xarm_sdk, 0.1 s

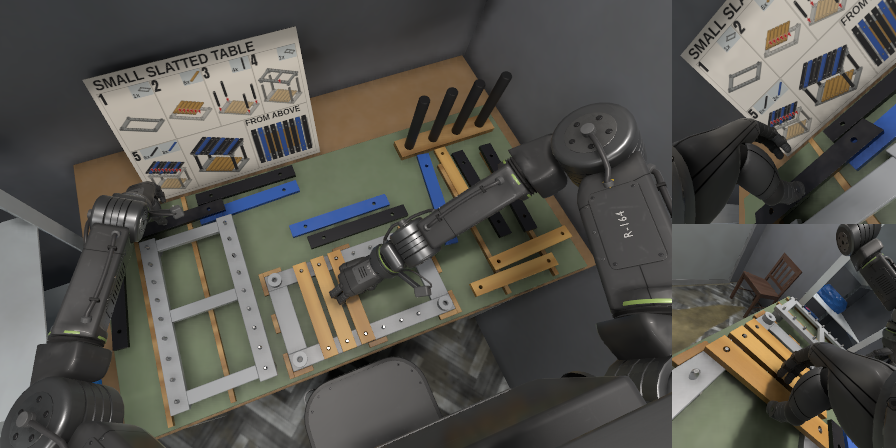R 357 -4 54, 0 8 -100, -1 100 8, 31, tips 12 20 104, 20 63 105, 5 63 105, -9 36 47, -18 35 43. L 655 319 98, 0 0 -100, -100 0 0, 38, tips 13 -14 104, 20 -65 105, 6 -64 105, -9 -34 55, -19 -34 49. Base. Camera 211 103 847, 35 -15 -92, -35 -94 2
right.set_servo_cartesian([357.0, -3.7, 54.4, 175.2, 0.0, -179.4])
right.set_gripper_position(326)
right.move_thumb(12.2, 19.9, 104.4)
right.move_index(19.8, 63.4, 105.0)
right.move_middle(5.3, 63.3, 104.6)
right.move_ring(-8.9, 35.9, 47.2)
right.move_little(-18.3, 34.6, 43.0)
left.set_servo_cartesian([655.0, 318.9, 97.9, -179.9, 0.1, -90.3])
left.set_gripper_position(402)
left.move_thumb(13.1, -13.7, 104.5)
left.move_index(20.5, -64.6, 105.3)
left.move_middle(5.5, -64.3, 104.9)
left.move_ring(-8.5, -34.2, 55.3)
left.move_little(-18.5, -33.5, 49.2)
base.move(0.0, 0.0, 0.0)

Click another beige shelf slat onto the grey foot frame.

right.set_servo_cartesian([357.4, -8.0, 62.9, 180.0, -0.1, -179.9])
right.set_gripper_position(371)
right.move_thumb(12.2, 15.3, 104.4)
right.move_index(19.8, 63.5, 105.0)
right.move_middle(5.3, 63.4, 104.6)
right.move_ring(-8.8, 34.9, 50.2)
right.move_little(-18.3, 34.1, 46.1)
left.set_servo_cartesian([654.9, 319.2, 97.9, -179.9, 0.2, -90.3])
left.set_gripper_position(400)
left.move_thumb(13.2, -13.6, 104.5)
left.move_index(20.5, -64.7, 105.3)
left.move_middle(5.5, -64.4, 104.9)
left.move_ring(-8.3, -34.4, 55.3)
left.move_little(-18.4, -33.5, 49.0)
base.move(-0.1, -0.2, 0.0)
